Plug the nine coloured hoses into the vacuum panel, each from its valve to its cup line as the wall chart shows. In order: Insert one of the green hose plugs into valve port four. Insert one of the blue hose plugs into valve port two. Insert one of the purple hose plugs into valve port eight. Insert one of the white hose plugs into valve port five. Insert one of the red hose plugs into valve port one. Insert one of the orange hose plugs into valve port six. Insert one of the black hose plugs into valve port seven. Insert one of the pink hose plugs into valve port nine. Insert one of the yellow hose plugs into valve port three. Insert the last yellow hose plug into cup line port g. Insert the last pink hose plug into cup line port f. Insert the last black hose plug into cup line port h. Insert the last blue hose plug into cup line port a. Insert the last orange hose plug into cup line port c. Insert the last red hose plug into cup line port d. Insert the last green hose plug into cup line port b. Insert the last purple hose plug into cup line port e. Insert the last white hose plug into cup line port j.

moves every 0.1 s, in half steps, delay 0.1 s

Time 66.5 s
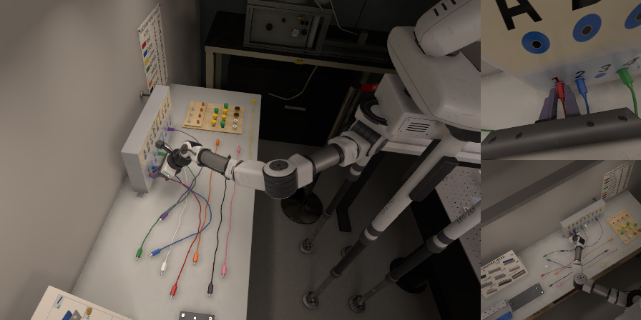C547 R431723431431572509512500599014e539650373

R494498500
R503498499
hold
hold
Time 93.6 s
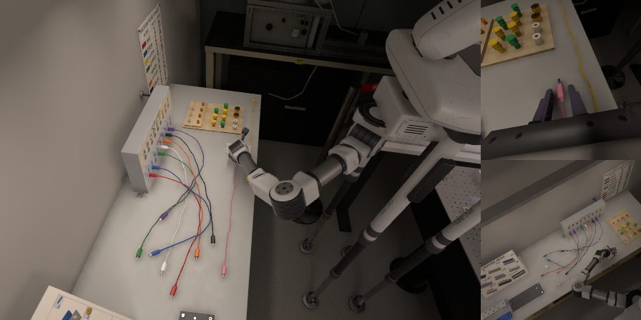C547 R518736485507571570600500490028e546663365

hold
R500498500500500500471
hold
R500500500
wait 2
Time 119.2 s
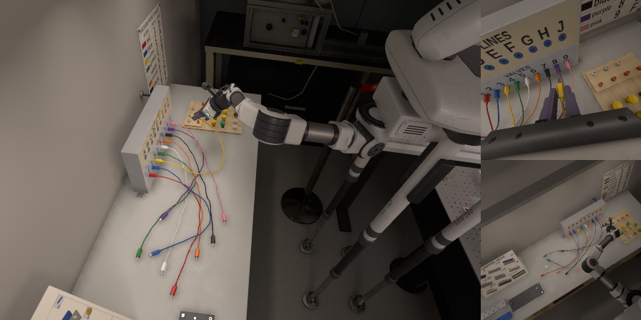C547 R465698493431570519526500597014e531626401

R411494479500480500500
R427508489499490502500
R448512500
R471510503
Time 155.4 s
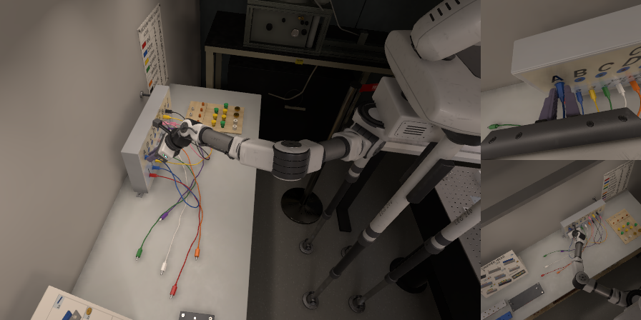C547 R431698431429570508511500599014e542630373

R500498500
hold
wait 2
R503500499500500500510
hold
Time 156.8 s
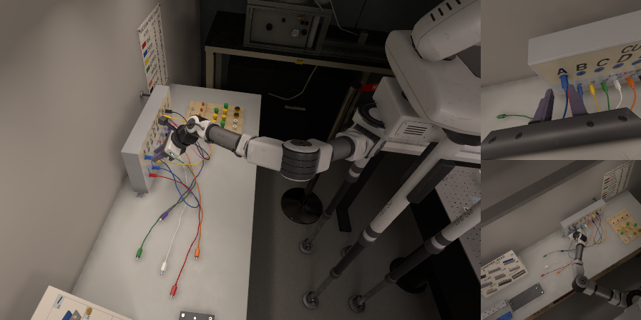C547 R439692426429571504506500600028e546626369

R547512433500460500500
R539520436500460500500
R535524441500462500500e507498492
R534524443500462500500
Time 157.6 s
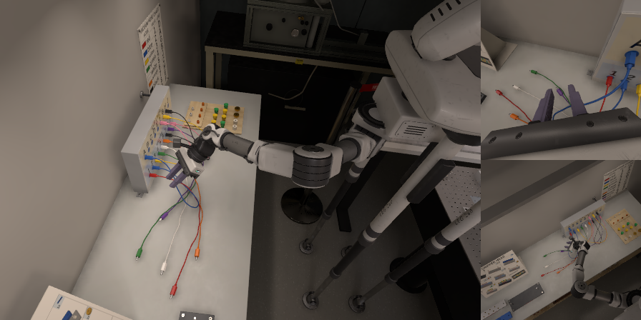C547 R455699402438570466452500588028e552623362

R529520449500462500500
R531520450500462500500
R531520450500460500500
R530520448500460500500e494508504
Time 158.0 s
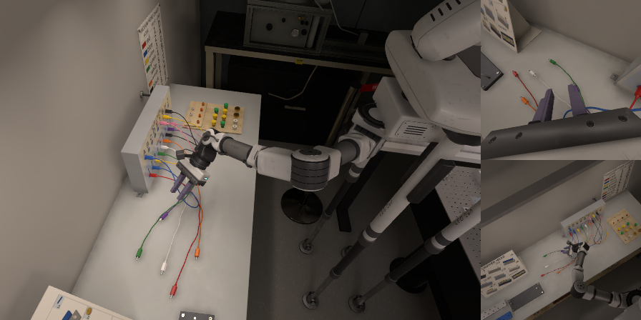C547 R461703391449570451430499571028e551626362

R530520448498462499500
R530518448498462499500
R533520446500460500500
R534522443500460500500
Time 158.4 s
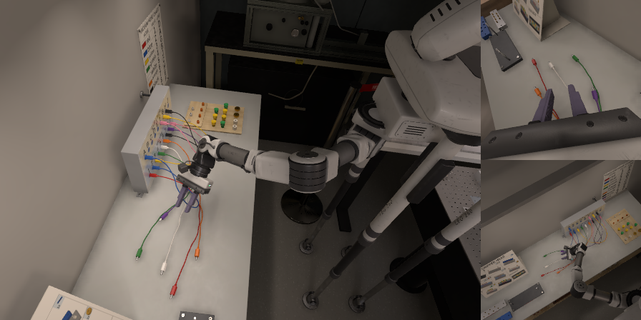C547 R468707380465570438413500549028e550628362

R536524439500462500500
R537528437500462500500
R538534433500462500500
R537550435500468500500
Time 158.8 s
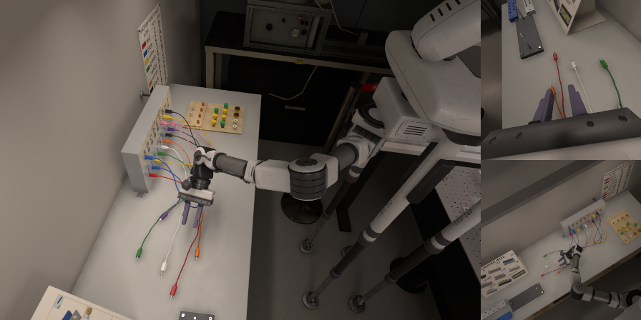C547 R475712367483571431403499523028e551632360

R534564443500476500500
R522568462501486498500
R510558480
R502536494
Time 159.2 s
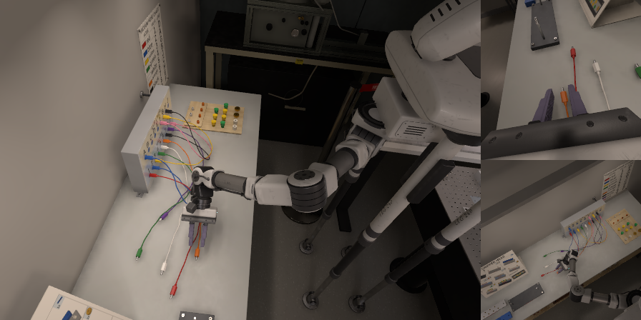C547 R481725357495571430400500508028e552640357

R502516501
R500504500
hold
hold
hold
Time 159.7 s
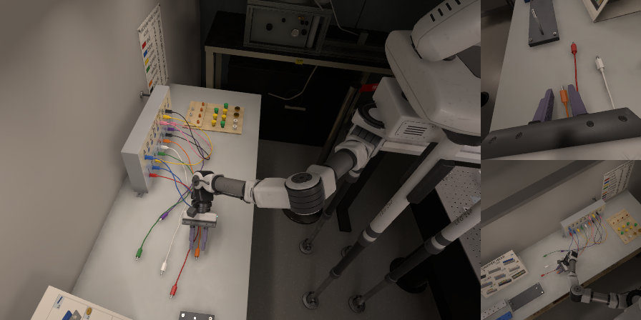C547 R481729357495571430400500508028e552643357

R498510504
R500524506499498502500
R500534506
R498536504
R500528500
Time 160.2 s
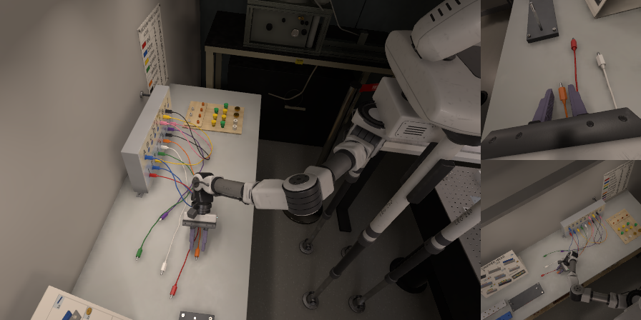C547 R481733357495571429400499507028e551646358

R500520500
hold
hold
hold
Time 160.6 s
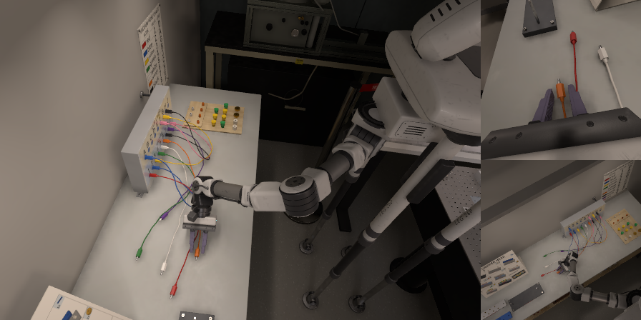C547 R481737358495571429400499507028e550649358

R500500500500500500471
hold
hold
hold
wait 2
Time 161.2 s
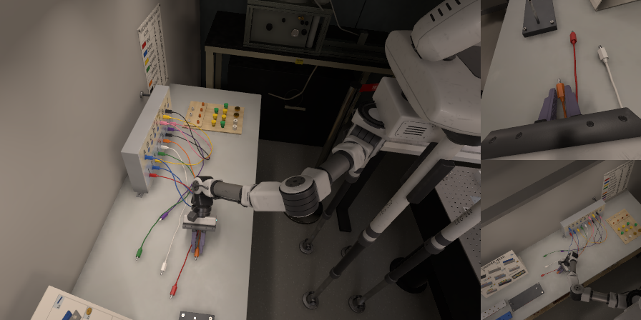C547 R481737358495571429400499507015e550649358

hold
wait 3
R499476508
R496450520501502498500
R486432544500514500500
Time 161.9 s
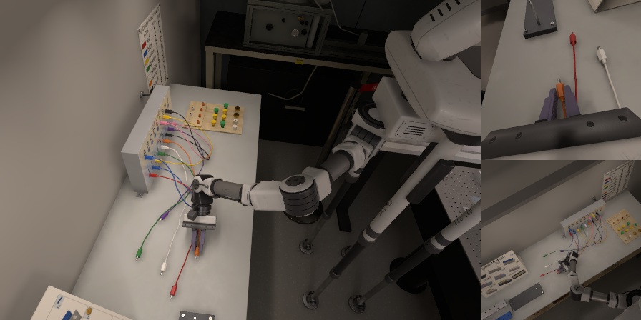C547 R480734359494571429400499507014e550648358

R480432565500526500500
R474440580498534499500
R472454584498538499500
R471462581500540500500
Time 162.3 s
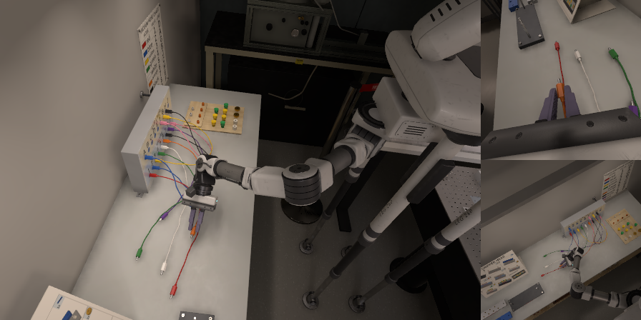C547 R476721373481570431404500526014e549639360

R473466576500540500500
R475468572500540500500
R477470571500540500500
R477470566500538500500
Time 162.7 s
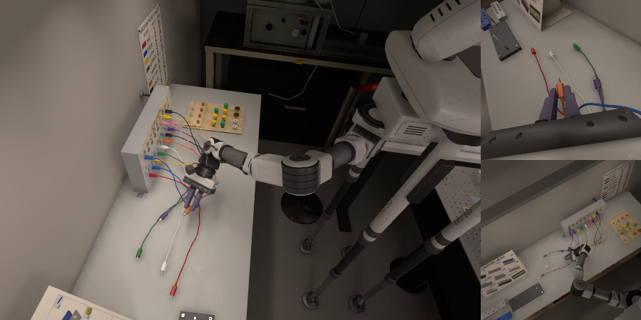C547 R471714388462570439415500553014e548633364

R478470564500538500500
R476470564500540500500e504470506
R478472564500540500500
R478472564500540500500
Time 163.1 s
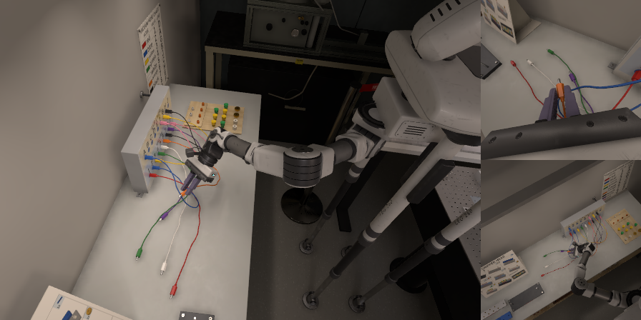C547 R466707402447570452433500575014e548628366

R478472564500540500500
R476470564502540501500
R477470566502540501500
R476470568500540500500e502506494
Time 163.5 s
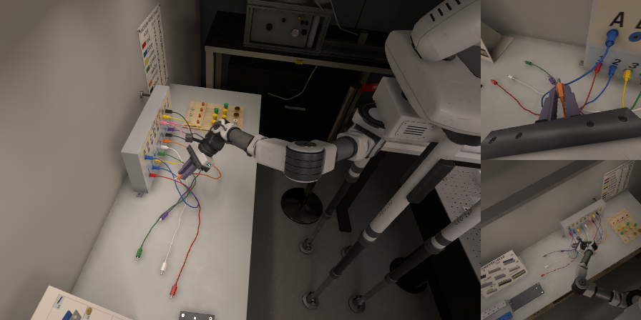C547 R462701415435570469457500590014e548624367

R476468570500540500500e498516495
R473468571500540500500e495508502
R471466575502540501500e493492512
R468466584502540501500
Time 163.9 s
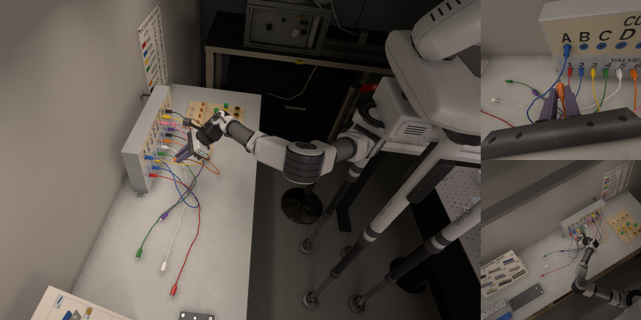C547 R456695430429570488485501599014e548625366

R464470589500538500500
R453498578500530500500
R445528560500518500500
R448542533500508500500
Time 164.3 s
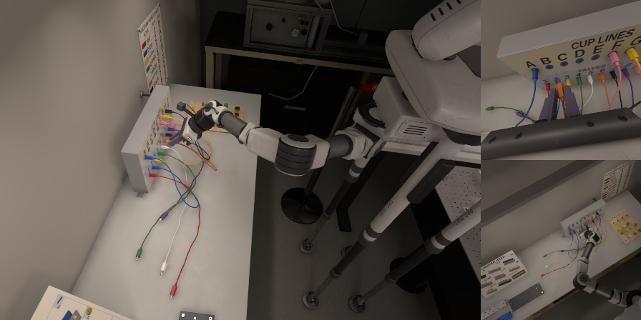C547 R446693448429570506509500600014e541627375

R458534513
R476518501
R489506500
hold
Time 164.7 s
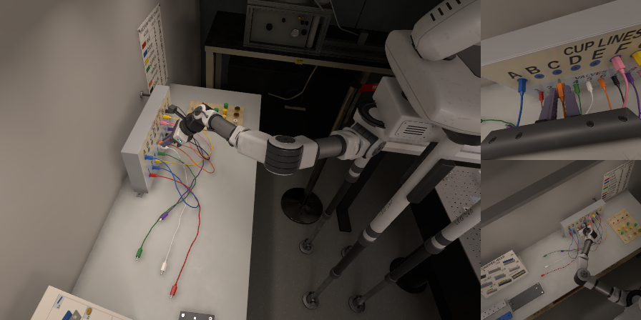C547 R440697450429570507511500599014e538632379

R498500499
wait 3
R492500499502502501500
R483500499
R480500501
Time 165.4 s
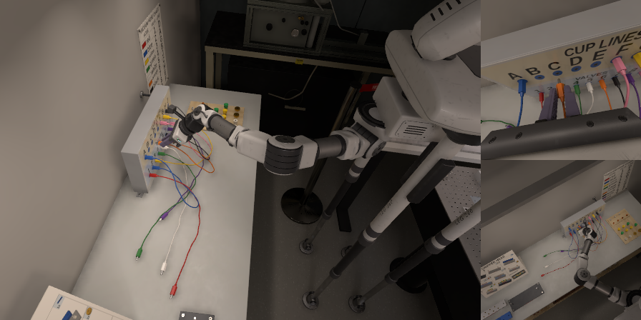C547 R440697450429570508511500599014e538632379

R481500503
R481500503e495498513
R480500502
R476500501
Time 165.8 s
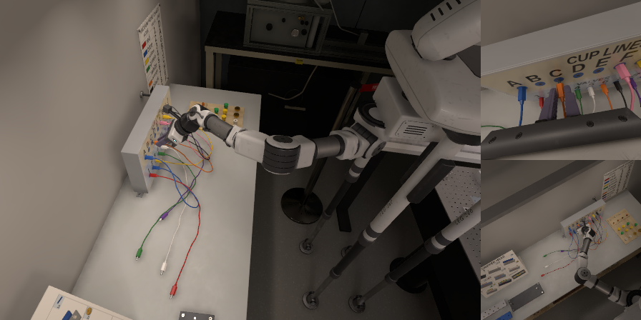C547 R436697450429570508511500599014e537633381

R476500501499500502500
R476500501
hold
R483500499
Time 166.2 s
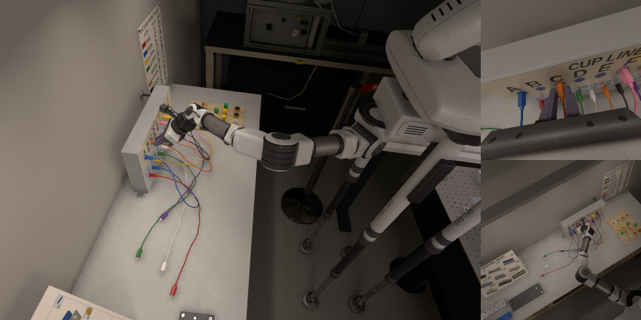C547 R434697451430571508511500599014e536633383

R485500500
R494500500
R501500498
R503500499
hold
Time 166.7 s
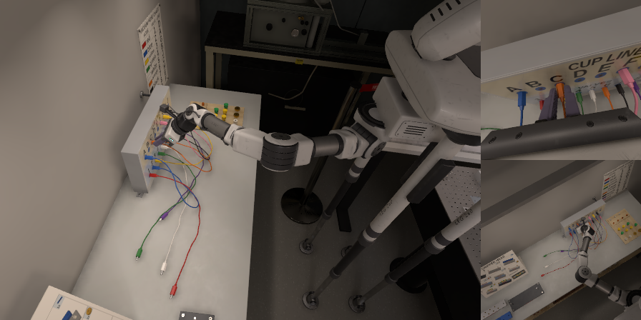C547 R434697451429570508511500599014e536633382

hold
R503500499500500500510
hold
hold
hold
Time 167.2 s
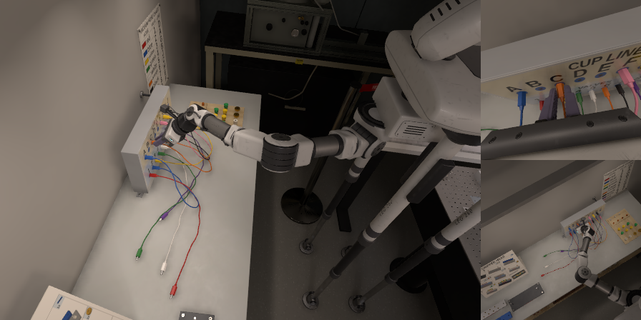C547 R434697450428569508512500599017e536633382

R502496501
R512476498
R527454492500498500504
R542442467500490500500
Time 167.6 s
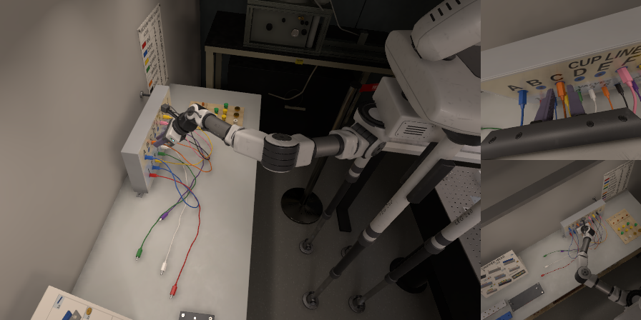C547 R435696450429569508512500599024e537632381

R550448443500482500500
R544476414500474500500e540460456
R534508395501468498500
R524528389501462498500
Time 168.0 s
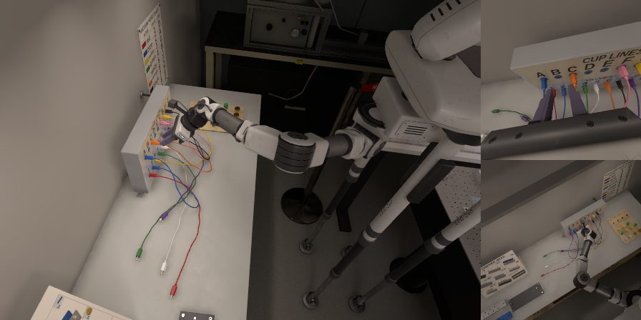C547 R444686440428569500500500600028e544623373

R521534392498460499500
R518534397498460499500
R519532402500460500500e515506480
R518532404500460500500
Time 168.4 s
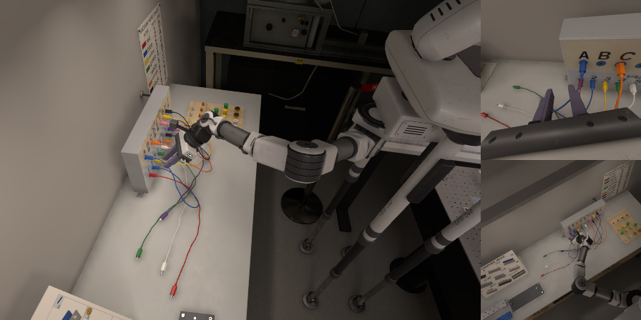C547 R448692417431570481473500596028e549624366

R517530405500460500500
R518530408501460498500
R518530408501460498500
R518530410500460500500
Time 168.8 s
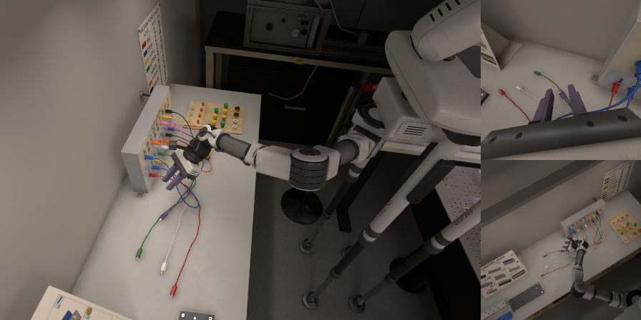C547 R452699397439570462447499585028e551627362

R516530409498460499500e501516492
R516530407498460499500e500516494
R517530405500462500500e501520492
R519534402500462500500
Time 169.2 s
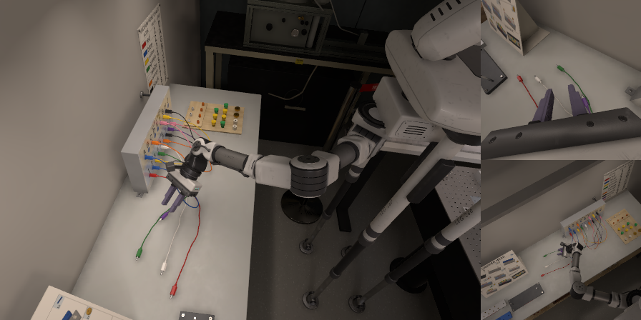C547 R455705378453570447425500566028e551630360

R518532397500460500500
R519534395500462500500
R520534394500464500500
R521534392500466500500
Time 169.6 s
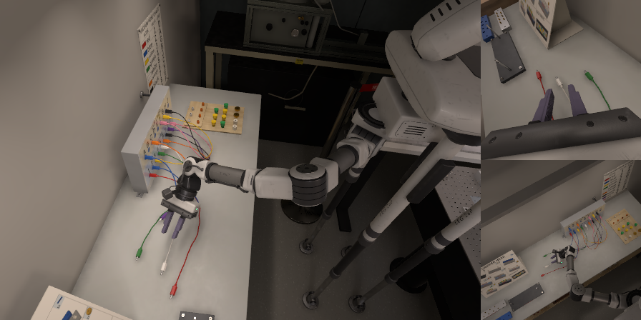C547 R459712357469570436410500543028e552636357

R521536392500470500500
R520540398500480500500
R518544410
R511546435500498500500
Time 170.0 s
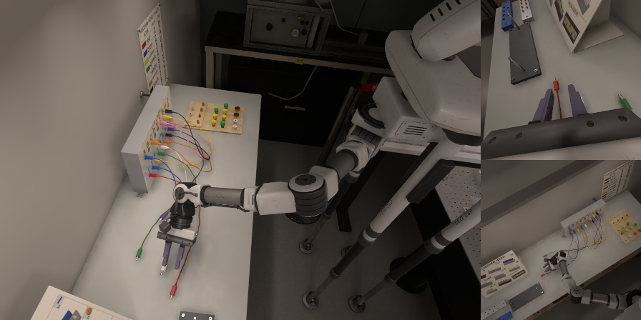C547 R463720335484571431403500523028e554643355

R506542464
R501528487
R502512496
hold
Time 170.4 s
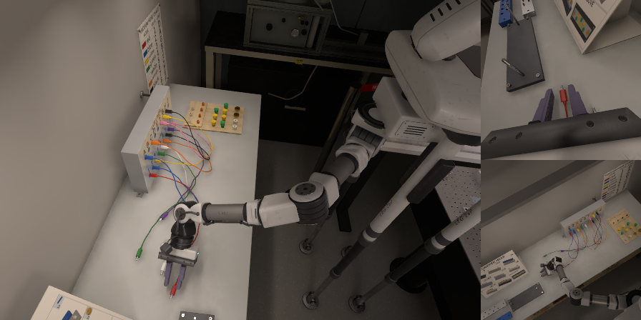C547 R465728326484571431402500522028e555649353

R500500500
hold
hold
hold
R499512502
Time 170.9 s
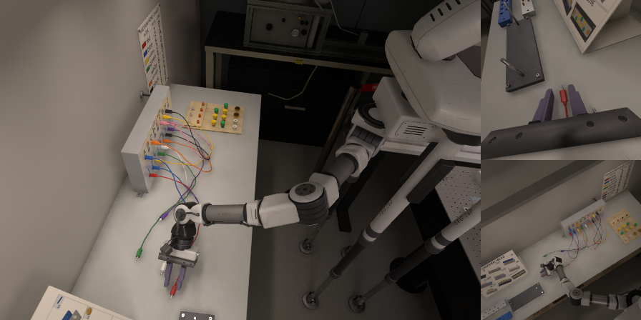C547 R465728325484571431402500522028e555649353

R498524504
R498536504
R499536502
R501530503
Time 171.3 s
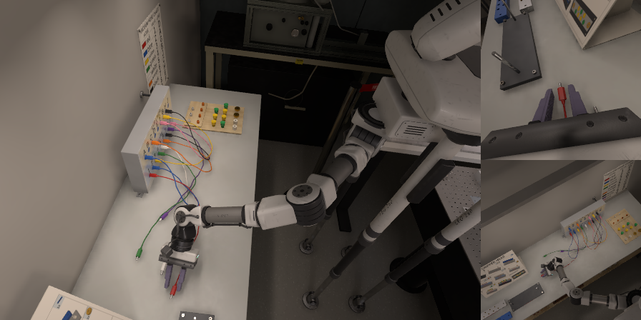C547 R465734326484571431402500522028e555652354

R500518500
R500508500
hold
hold
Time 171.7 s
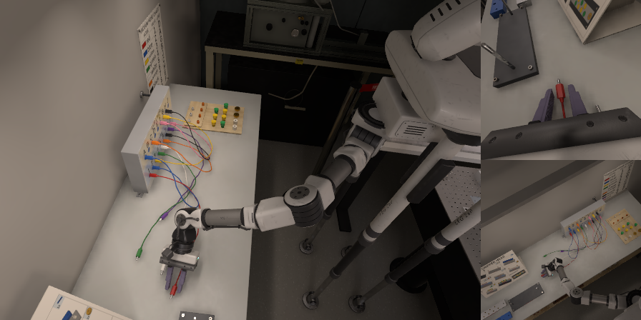C547 R465737326484571431402500522028e554655355

R500500500500500500471
hold
hold
hold
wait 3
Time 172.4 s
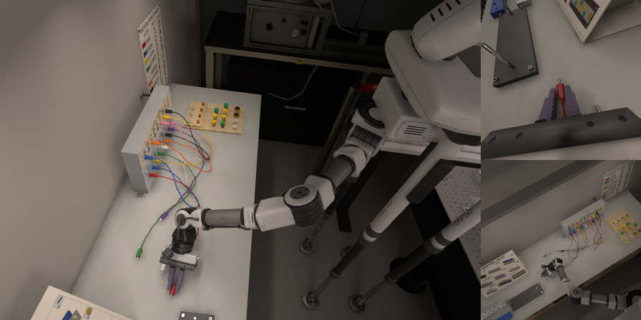C547 R465737326484571431402500522015e554655355

hold
R501476507
R501452520
R496434546500506500500
R493436571500512500500e499448502
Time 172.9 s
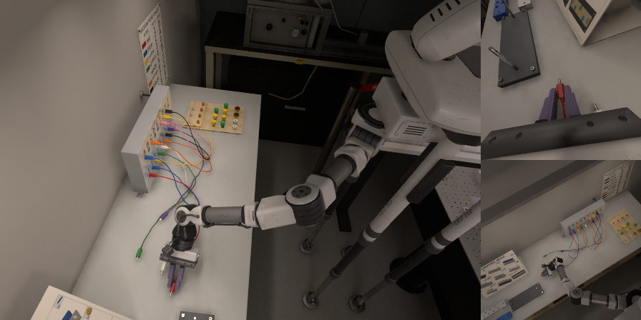C547 R465732328484571431403500522014e555651354

R491446591500520500500e495448507
R489456601500526500500
R489460606500530500500
R487462605500532500500
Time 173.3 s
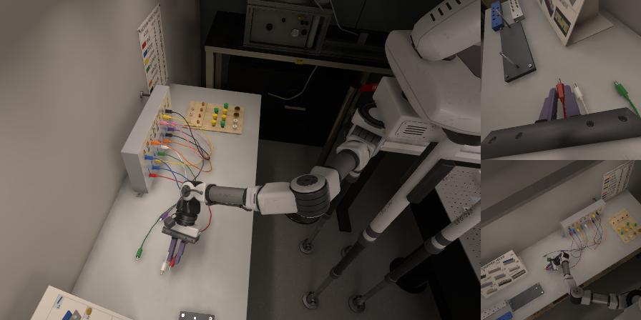C547 R463720348473570434407499538014e554639355

R488462608501534498500
R486462607501536498500
R486462607500538500500
R487464605500538500500
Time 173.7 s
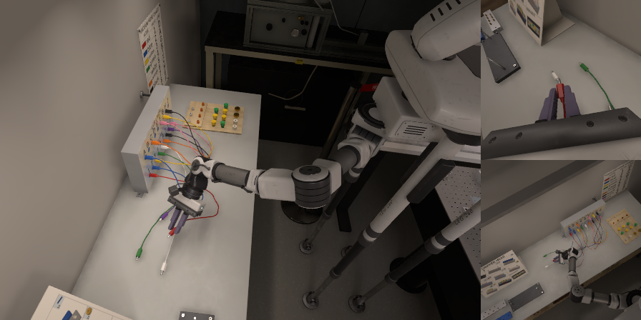C547 R461713368460571442418500557014e554634356

R488464603500538500500
R489466599500538500500e497470514
R489466599500540500500e496470516
R489464599500540500500
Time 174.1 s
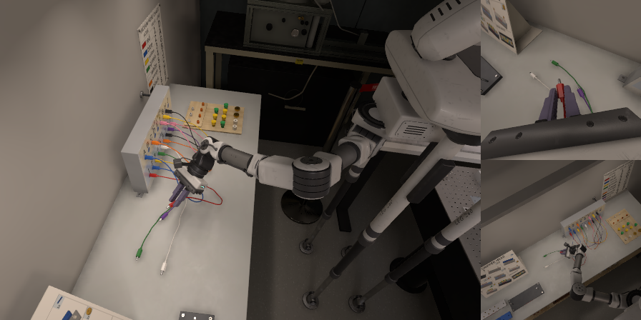C547 R458704392443570457439500579014e552627360

R487464601500538500500
R487464601500538500500
R488464603500538500500
R488462608502538501500e487498516
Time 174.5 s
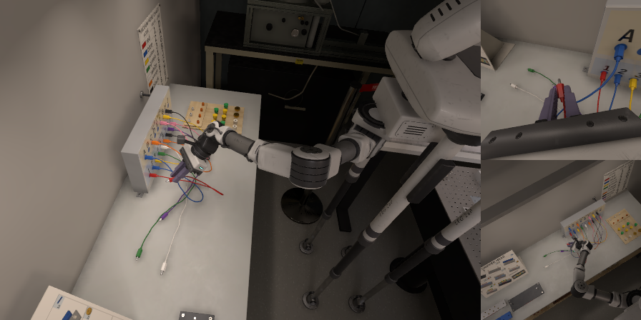C547 R456698410435570471460501592014e551624363

R487460609502538501500e482512517
R487462609500538500500
R486462609500534500500
R486464609500532500500
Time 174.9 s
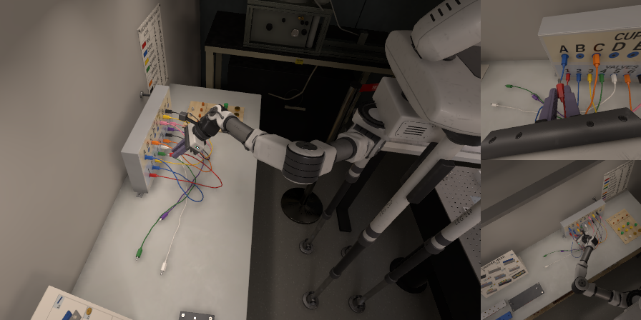C547 R454690432429570490487500599014e547625368

R481476609500528500500
R475498602500524500500
R466536572502516501500
R461566536e468546536
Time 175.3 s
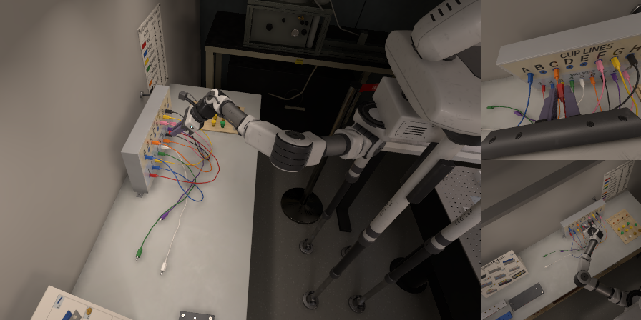C547 R450685455429570505507501600014e540626378

R463568511e476542527
R468546504
R478522500
R488508497
